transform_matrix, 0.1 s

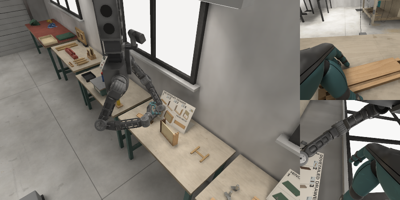R 347 -213 1198, 75 56 -34, -44 81 38, 94, tips 15 -7 124, 24 101 126, 7 101 126, -10 40 66. L 247 4 834, -40 32 -86, 62 79 0, 51, tips 15 -2 124, 15 -92 125, 6 -43 74, -10 -40 66. Base. Camera 334 -1450 2326, -3 77 -64, 100 2 -2
right matrix: -0.492 -0.438 0.752 0.347 0.136 0.815 0.564 -0.213 -0.860 0.379 -0.341 1.198; gripper: 0.094; thumb: 0.015 -0.007 0.124; index: 0.024 0.101 0.126; middle: 0.007 0.101 0.126; ring: -0.010 0.040 0.066
left matrix: -0.676 0.616 -0.405 0.247 0.528 0.788 0.317 0.004 0.514 0.001 -0.858 0.834; gripper: 0.051; thumb: 0.015 -0.002 0.124; index: 0.015 -0.092 0.125; middle: 0.006 -0.043 0.074; ring: -0.010 -0.040 0.066
base: 0.000 0.000 0.000

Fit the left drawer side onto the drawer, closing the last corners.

right matrix: -0.492 -0.439 0.752 0.347 0.135 0.815 0.564 -0.214 -0.860 0.379 -0.341 1.198; gripper: 0.093; index: 0.024 0.102 0.125; middle: 0.006 0.101 0.126
left matrix: -0.677 0.615 -0.405 0.247 0.527 0.788 0.317 0.004 0.514 0.001 -0.858 0.834; gripper: 0.050; thumb: 0.014 -0.004 0.124; index: 0.015 -0.090 0.125; middle: 0.006 -0.043 0.075; ring: -0.010 -0.041 0.066
